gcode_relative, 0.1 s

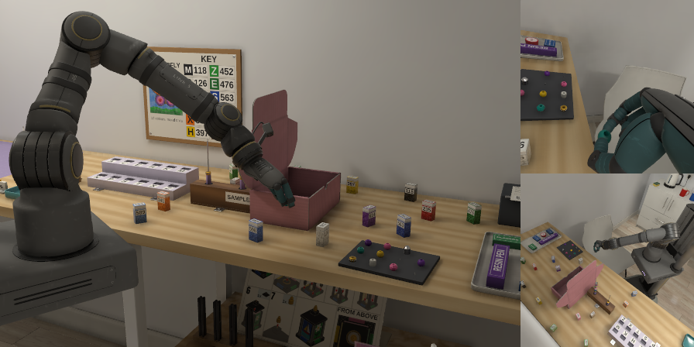R 484 -136 113, 45 -8 -89, -18 -98 0, 4, tips 15 26 90, 16 48 91, 6 38 53. Base. Camera -170 -1005 498, 54 80 -28, 83 -56 -1

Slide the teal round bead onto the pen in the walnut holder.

G91 G1 X-8.7 Y21.6 Z4.2 A0.2 B0.1 C0.5 S0.0
